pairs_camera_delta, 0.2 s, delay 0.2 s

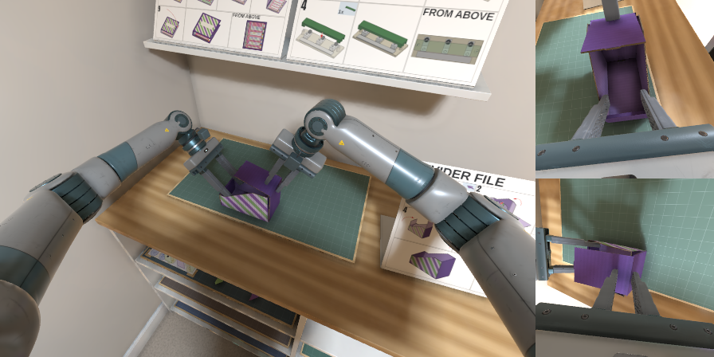R 19 14 723, -39 54 75, 83 56 3, 28. L -109 32 821, 61 72 32, -41 63 -66, 63. Base. Head 10 43. Camera 648, 0 -73 -69

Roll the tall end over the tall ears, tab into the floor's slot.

R: position x=-3 y=+5 z=+8 rotation rx=-4.1 ry=+6.4 rz=-6.8 grip=+3 | L: position x=+0 y=+0 z=+0 | base forward=+0 left=+0 turn_left=+0.0
